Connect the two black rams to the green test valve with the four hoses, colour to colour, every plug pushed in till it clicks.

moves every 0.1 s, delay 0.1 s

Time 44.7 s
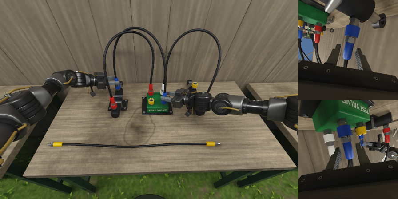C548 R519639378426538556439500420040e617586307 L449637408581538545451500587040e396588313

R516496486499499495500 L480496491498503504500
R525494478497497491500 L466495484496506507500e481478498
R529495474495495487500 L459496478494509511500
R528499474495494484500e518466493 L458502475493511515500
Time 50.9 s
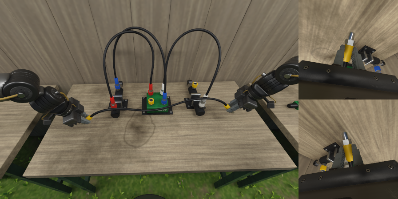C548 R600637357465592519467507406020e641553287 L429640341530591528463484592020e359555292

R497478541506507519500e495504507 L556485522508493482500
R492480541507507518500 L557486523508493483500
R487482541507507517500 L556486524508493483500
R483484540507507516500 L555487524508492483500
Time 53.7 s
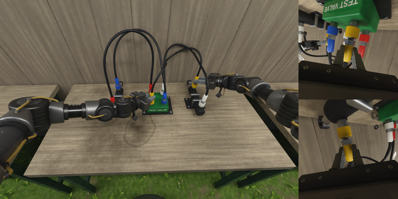C547 R572639413428537559437502422020e614588312 L503640380561536570425499566020e402596315

R499530502 L502528501
R499516502495500498500 L502515501495501503500
R499500501496500499500 L501500501496501502500e495490503
R500496501 L501496501497501502500
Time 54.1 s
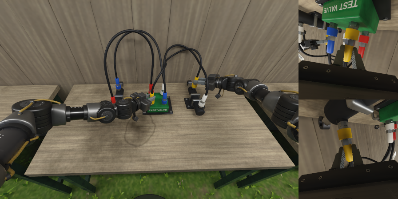C547 R571638413428537559437501422020e615587310 L503640379561536571424499565020e401596315

hold
R500495500500500500500 L501495500
hold
hold
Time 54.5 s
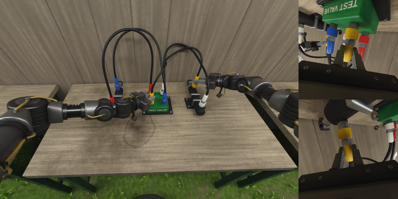C548 R571638410428539558437499422020e616586307 L502640377561538569425500566020e400594313

hold
R499495500501500500520 L501496499501500500520
hold
hold
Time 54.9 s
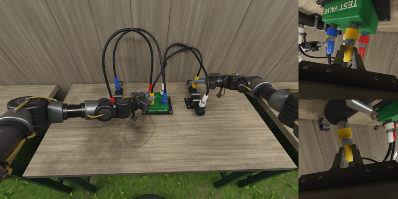C548 R571637411428538558437500422027e616585308 L503640377561538569425499566025e400594313

R501502498 L499501499
R505501496 L496499496
R513495490 L489494488
R523488481500500500526 L480488478500500500526
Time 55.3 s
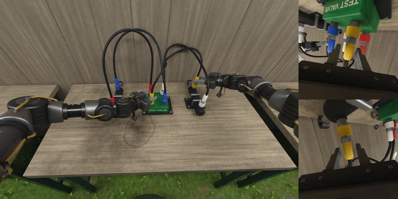C548 R572637410428538558437500422040e618585306 L502639376561538570425499566040e398593312

R531482474 L473483469
R536480470e536482472 L470481465e462488485
R537480470 L469480464
R535482473 L471482467
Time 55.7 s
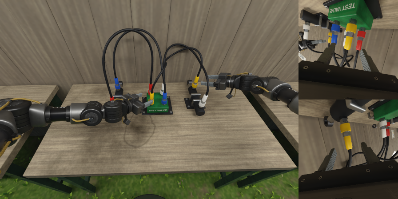C548 R584630400428538558437500422066e632579296 L491632365561538570425499566066e384589307

R528486478 L476486473
R519489484 L483490481
R509495492
L498499498
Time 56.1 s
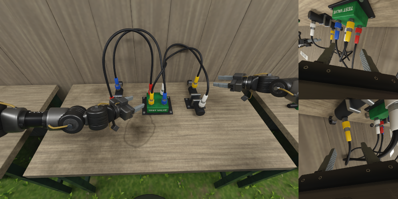C548 R594625392428538558437500422066e639575288 L483627355561538570425499566066e375587302

hold
hold
hold
L500500499
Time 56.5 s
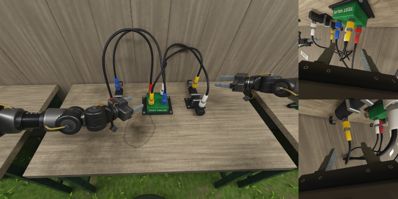C548 R594625392428538558437500422066e639575288 L483627355561538570425499566066e375587301

hold
hold
hold
hold
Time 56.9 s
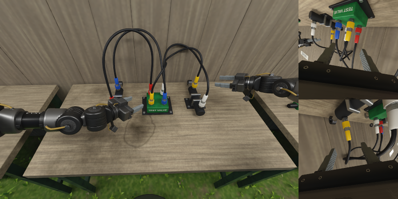C548 R594625392428538558437500422066e639575288 L483627355561538570425499566066e375587301

hold
hold
hold
hold
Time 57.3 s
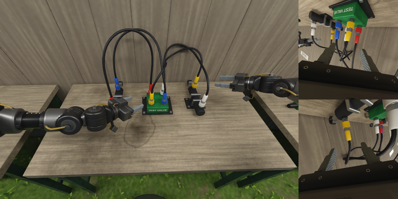C548 R594625392428538558437500422066e639575288 L483627355561538570425499566066e375587302

hold
hold
hold
